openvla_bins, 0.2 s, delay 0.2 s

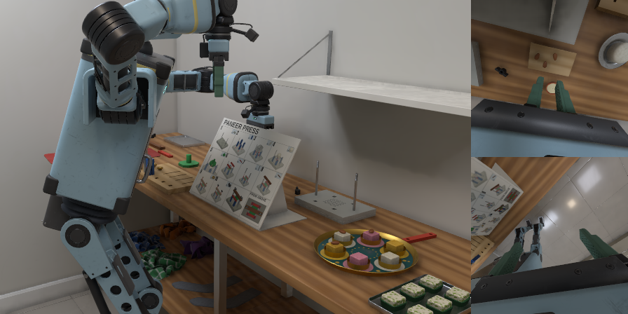R -44 -170 1277, -1 97 26, 8 26 -96, 110. L 89 -41 1917, -2 97 25, -56 -22 80, 24. Base. Camera 603, 2 -97 -25

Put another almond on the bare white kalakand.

128 128 128 128 128 128 255 130 155 134 128 128 128 55 128 128 128
